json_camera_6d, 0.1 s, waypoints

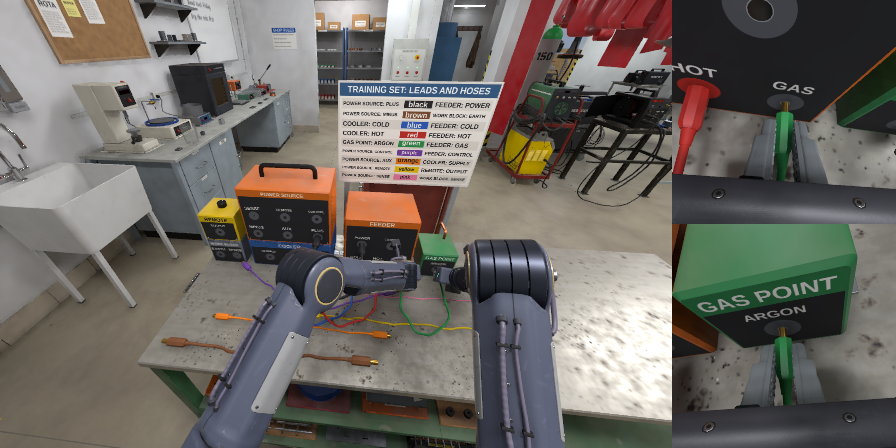R 355 175 843, -5 12 99, 98 19 3, 14. L 218 164 850, 20 14 97, 98 -9 -19, 14. Base. Camera 690, 0 -81 -59
{"right": {"position": [0.355, 0.175, 0.843], "rotation": [0.189, -0.973, 0.130, 0.981, 0.194, 0.027], "gripper": 0.014}, "left": {"position": [0.218, 0.164, 0.850], "rotation": [-0.057, -0.986, 0.155, 0.978, -0.087, -0.188], "gripper": 0.014}, "base": [0.000, 0.000, 0.000]}

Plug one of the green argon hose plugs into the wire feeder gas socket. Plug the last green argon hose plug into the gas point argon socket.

{"right": {"position": [0.357, 0.161, 0.860], "rotation": [0.201, -0.972, 0.122, 0.979, 0.204, 0.010], "gripper": 0.000}, "left": {"position": [0.220, 0.150, 0.867], "rotation": [-0.061, -0.987, 0.148, 0.980, -0.088, -0.181], "gripper": 0.000}, "base": [0.000, 0.000, 0.000]}
